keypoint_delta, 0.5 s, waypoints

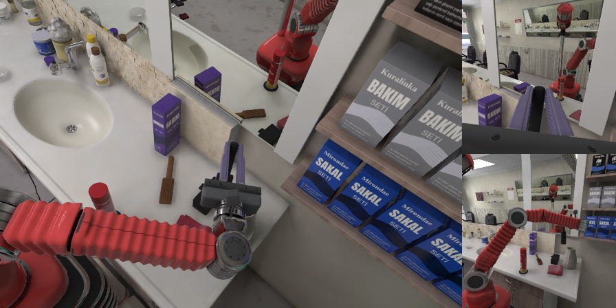R 101 556 452, 5 3 100, 100 6 -5, 23. Camera 1853, 13 78 61, 99 -17 0

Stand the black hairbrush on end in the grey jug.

R588554475507438491461434496
